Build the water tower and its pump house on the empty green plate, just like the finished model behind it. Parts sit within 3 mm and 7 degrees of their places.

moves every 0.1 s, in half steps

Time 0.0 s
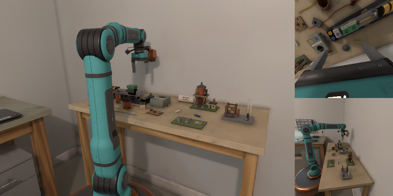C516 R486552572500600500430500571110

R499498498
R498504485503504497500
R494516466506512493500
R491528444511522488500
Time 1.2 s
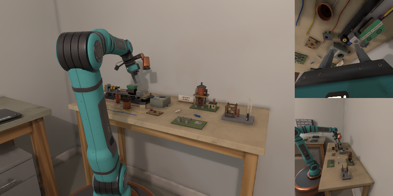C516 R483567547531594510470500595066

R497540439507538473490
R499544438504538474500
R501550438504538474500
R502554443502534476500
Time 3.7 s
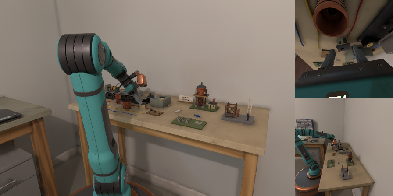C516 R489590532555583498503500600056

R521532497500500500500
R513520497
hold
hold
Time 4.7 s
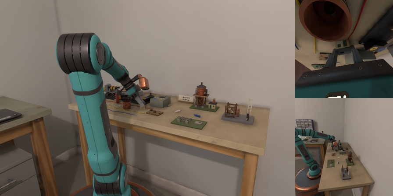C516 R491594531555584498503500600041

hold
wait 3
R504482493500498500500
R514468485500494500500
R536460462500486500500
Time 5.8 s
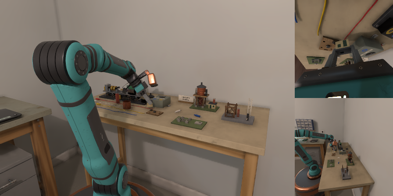C516 R503587520554584506488500599041

R574486428500466498500
R568488434500468498500
R562490439500470498500
R560490441500472498500
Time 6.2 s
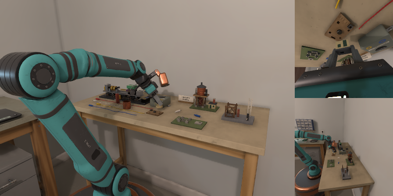C516 R515585508551584517469500595041

R557492444500472498500
R557494446500472498500
R554494448500472498500
R554494448500472498500
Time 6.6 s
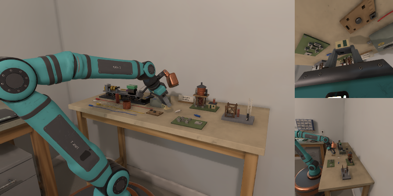C516 R525584499548584526453500588041

R554494448500472498500
R557496446500472498500
R557498446499472498500
R558498442499472498500
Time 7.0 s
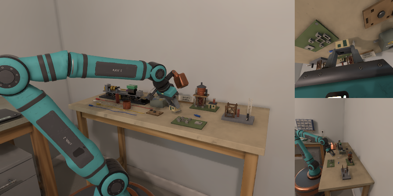C516 R534584490543583534439499579041

R560500441498472500500
R563502437500472500500
R568504432500470500500
R574504428498470500500
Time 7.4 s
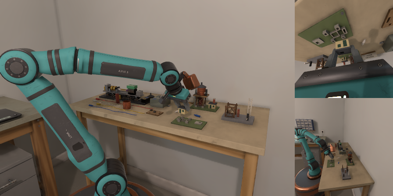C516 R545584480537583541427499568041

R574508426498472500500
R569516429498474500500
R553524445500482500500
R533530465500488500500
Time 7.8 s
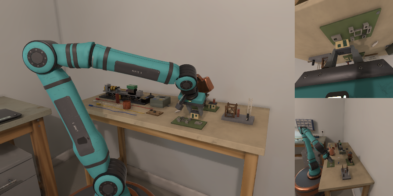C516 R556587468531584546417500556041

R515524483
hold
hold
hold
hold
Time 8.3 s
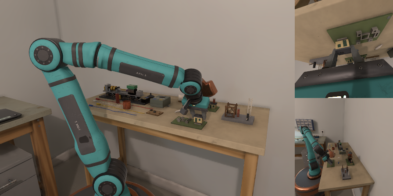C516 R558590466529584546416500554041

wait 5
R498500500
R496504499
R496508499
R496510499
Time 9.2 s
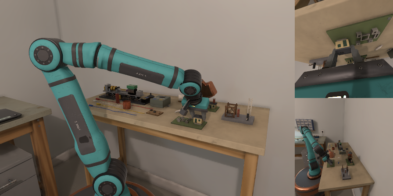C516 R558591466530584546416500554041

R498510500
R499510498
R499508498
hold
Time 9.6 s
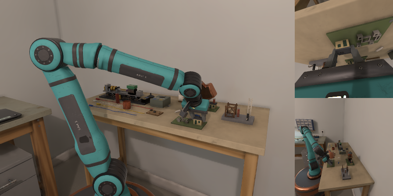C516 R558593466530584546416500554041

hold
R498498500
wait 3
R499498498500500500510
R499498498500500500507
hold
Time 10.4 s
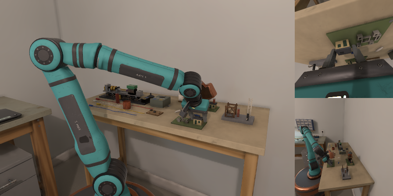C516 R558593466530584546416500554048

hold
R499494498
R491478487
R487458478
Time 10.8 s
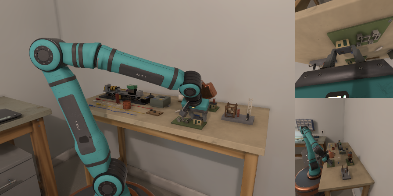C516 R558591465529584546416500554048

R492440475
R511434480
R547438493
R582444502500500498500
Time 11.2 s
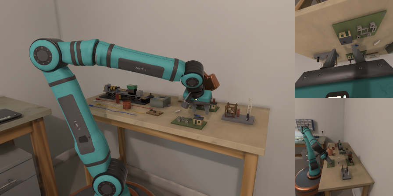C516 R561580463530584546416500554048

R612458513502500499500
R625472521502500499506
R628488526502500499500
R622500530502500499511
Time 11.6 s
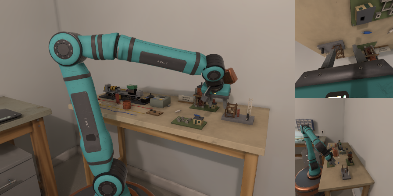C516 R582576466530583547416500554060

R604510530
R582518528
R550520523
R523518516500502498500
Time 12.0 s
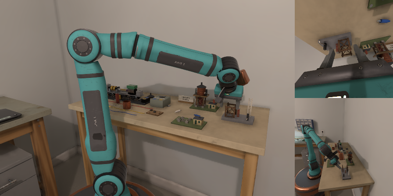C516 R595580471530583547416500554060

R506508508
R499502504
hold
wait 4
R496498501
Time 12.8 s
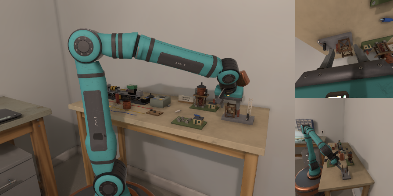C516 R596581471531583547416500555060

hold
hold
hold
R502512509
R506528516500498498500
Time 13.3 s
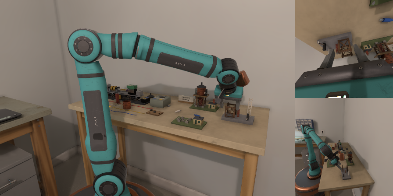C516 R596581472531583547416500555060

R510542525
R510544525
R509538523502500500500
R508530518
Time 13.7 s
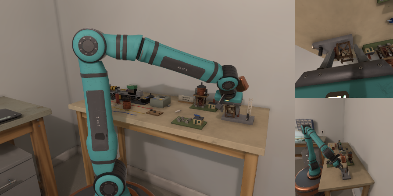C516 R598589476531582548416500554060

R505518512
hold
hold
R498498501500500500460
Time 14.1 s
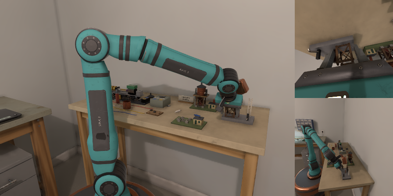C516 R599591477531582548416500554060

R498498500500500500460
R498498500500500500460
R496498499500500498490
R496498501500500498490
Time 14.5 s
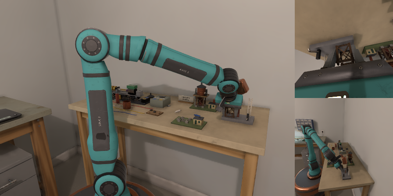C516 R599591477531582548416500554045

R496498501500500500490
hold
hold
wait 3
R496486501
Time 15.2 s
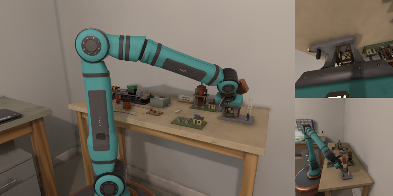C516 R599591477531582548416500554045

R496474501
R496450501
R487434501
R460434502
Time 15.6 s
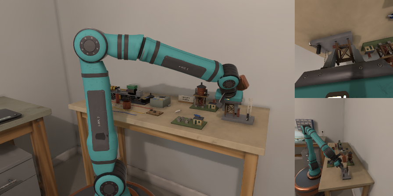C516 R599585478531582548416500554045

R429450503
R398468505
R377480505
R367492506
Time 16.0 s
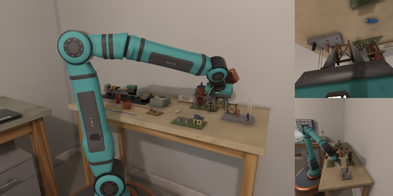C516 R584578478531582548416500554045

R363500505
R363508505
R367512504
R375520504
